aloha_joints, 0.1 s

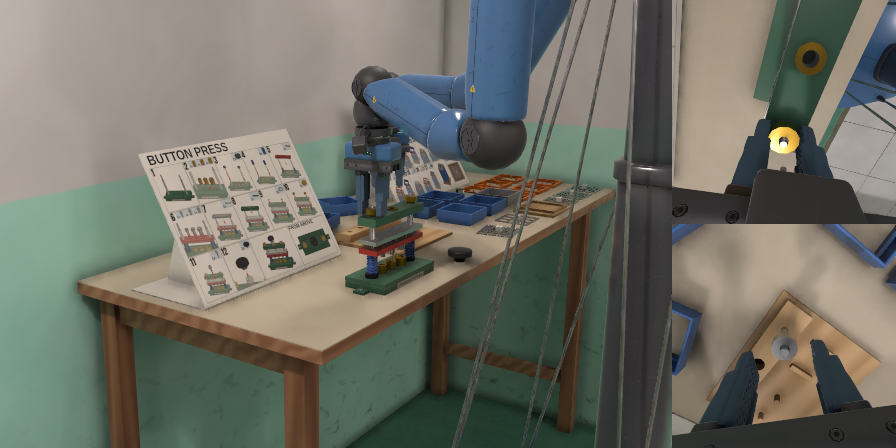R joints 13 25 65 0 -90 -148, 569 -327 117, 0 0 -100, -71 -70 0, 50. L joints -24 -6 113 0 -106 -60, 363 86 157, 0 -1 -100, -100 -9 0, 27. Torso joints 829. Base. Camera -395 1359 502, 53 -81 -25, -83 -55 0
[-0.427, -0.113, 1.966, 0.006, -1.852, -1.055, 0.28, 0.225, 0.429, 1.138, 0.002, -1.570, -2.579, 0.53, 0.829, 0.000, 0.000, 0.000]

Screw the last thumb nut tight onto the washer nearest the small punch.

[-0.426, -0.112, 1.966, 0.006, -1.854, -1.073, 0.18, 0.226, 0.429, 1.137, 0.002, -1.569, -2.579, 0.53, 0.829, 0.000, 0.000, 0.000]
